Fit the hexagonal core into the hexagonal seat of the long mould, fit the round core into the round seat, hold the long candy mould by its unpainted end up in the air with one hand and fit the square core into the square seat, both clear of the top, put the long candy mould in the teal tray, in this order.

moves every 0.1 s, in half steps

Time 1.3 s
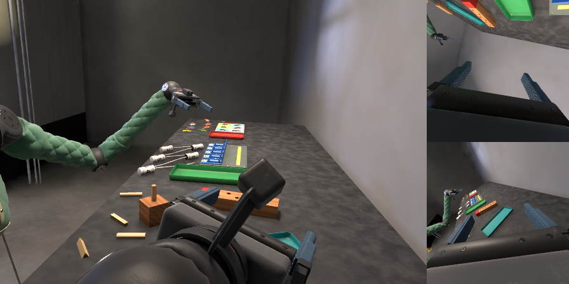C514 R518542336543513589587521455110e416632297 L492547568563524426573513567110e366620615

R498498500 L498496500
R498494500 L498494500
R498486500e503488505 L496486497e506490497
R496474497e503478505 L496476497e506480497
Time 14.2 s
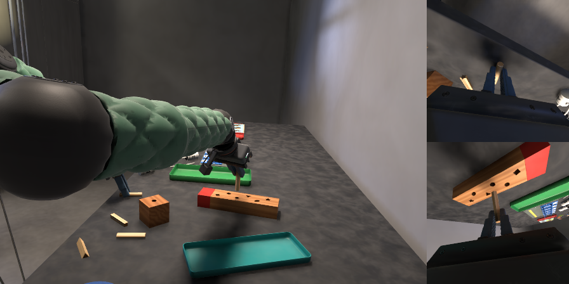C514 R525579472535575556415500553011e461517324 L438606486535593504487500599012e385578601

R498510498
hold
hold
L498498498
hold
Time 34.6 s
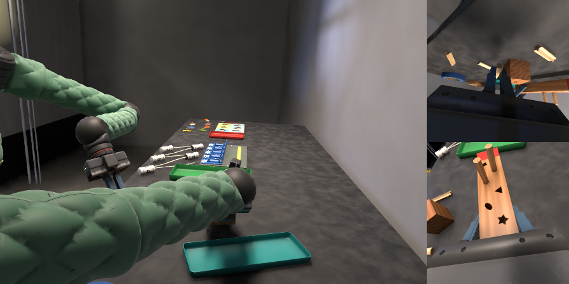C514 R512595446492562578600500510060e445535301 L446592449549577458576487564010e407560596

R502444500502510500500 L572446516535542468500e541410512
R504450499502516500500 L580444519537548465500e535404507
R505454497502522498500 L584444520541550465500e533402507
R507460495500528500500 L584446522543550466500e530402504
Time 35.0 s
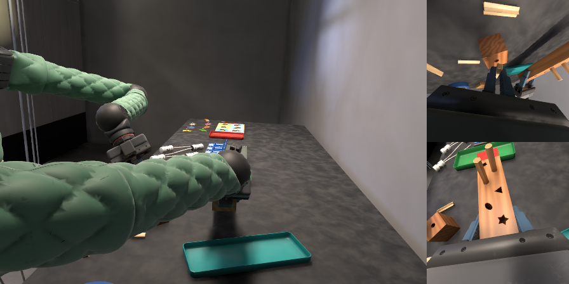C514 R513587446501562578600500499060e444527298 L462583452553575461584457533010e415540598

R507466493500534500500 L582446519543550466500e526408500
R509472495500538500500 L578450519543548466500e523414495
R511480493502538500500 L578452519543546468500e521418493
R509482495502534498500e507462507 L572454518540542471500e517428492
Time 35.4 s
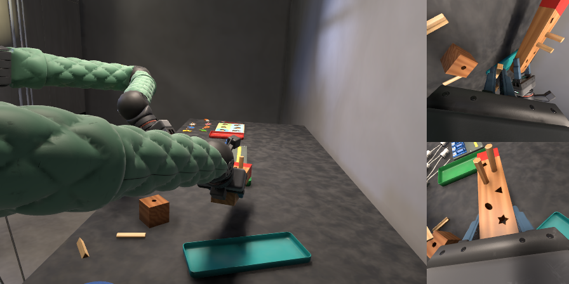C514 R516581444524563574595500469060e444512296 L481571457559573466572433481010e420521597

R507486495502534498500e502504502 L574456518542542472500e515432492
R505486495504534499500e496534497 L580454519547544470500e518426484
R505488493506530499500e496546497 L582452517549548470500e519420482
R503492494506524499500e496544497 L580454517549546470500e517426480
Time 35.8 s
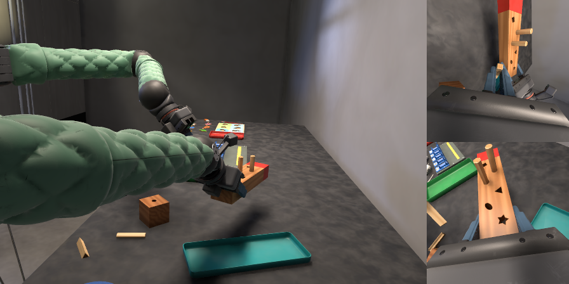C514 R518580442541562567585501447060e443515294 L499562460564571469543434438010e423504595

R501494496504518499500e499538504 L580452519551546471500e518430474
R500494498505512497500 L582452521552546471500e516426474
R500494500505506497500 L580456521550544473500e517428468
R498496500502504498500 L580456519552542473500
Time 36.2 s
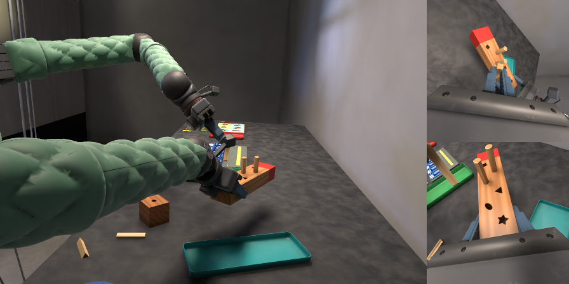C514 R519580442547560564580501440060e441521293 L517553465569567473505459409010e425488591

L580458519554542475500
L578462519554542475500
L562476517543534480500
L545496512530524484500e519476468
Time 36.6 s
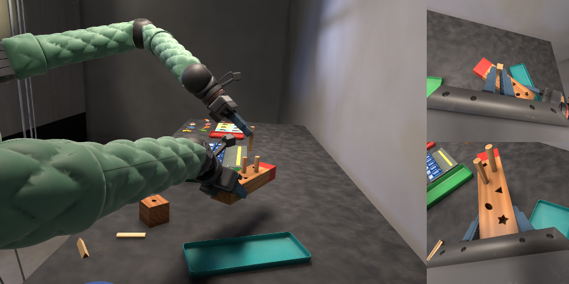C514 R519579442547560564580501440060e441521293 L532548468572565477475494403010e427475584

L525520510517514490500e519502476
L507536505
R497494504 L498538502
L498526502
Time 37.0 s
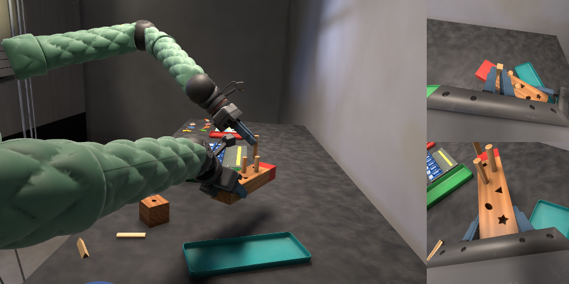C514 R519579442547560564580501440060e441521293 L535555468573564477470500404010e429477582

L496514501
L496504501
hold
hold
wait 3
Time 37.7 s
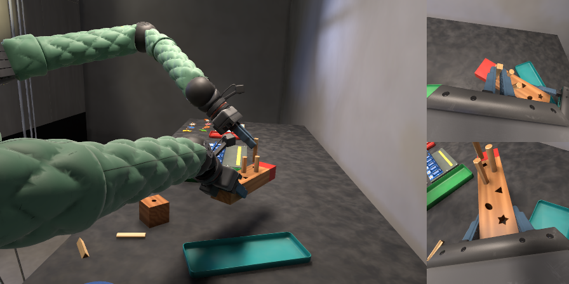C514 R519579442547560564580501440060e441521293 L535556468573564477471500404010e430478582

hold
R495496503 L495496503
hold
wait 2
L500502500502500500509
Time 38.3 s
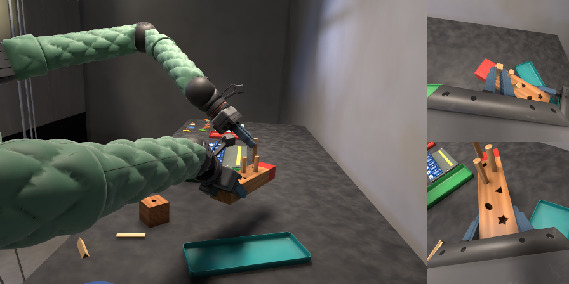C514 R519579442547560564580501440060e442521293 L535556469573564477471500404010e430478582

L500506498502502500500
L498508498
L498508500
L498508502
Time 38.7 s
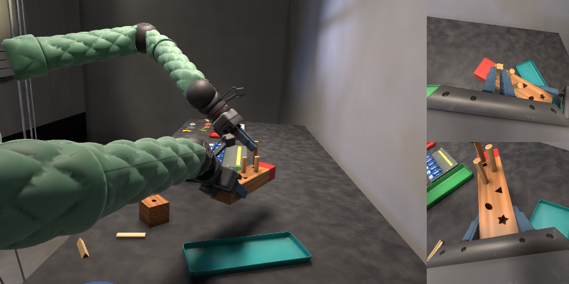C514 R519580442547560564580501440060e442521293 L535559468573564477470500405011e431479582

L496504501
L496502501
hold
hold
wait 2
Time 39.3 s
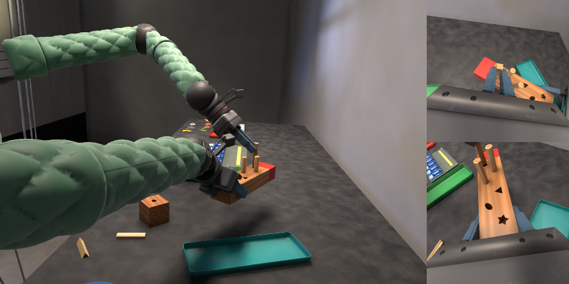C514 R519579442547560564580501440060e442521293 L535559468573564477470500405011e431480582

L496502501
L496506501502500500500
L498504500
L498500500
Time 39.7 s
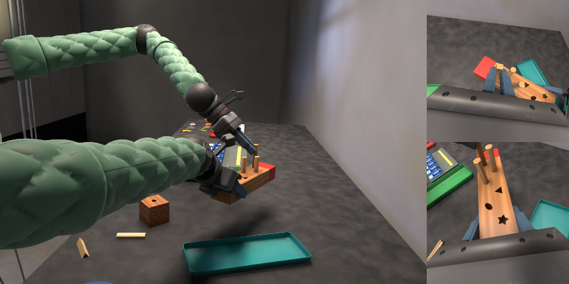C514 R519580442547560564580501440060e442521293 L535561468573565478470501405011e431480581

hold
L498498502
L497498504
L495500503
L496500501
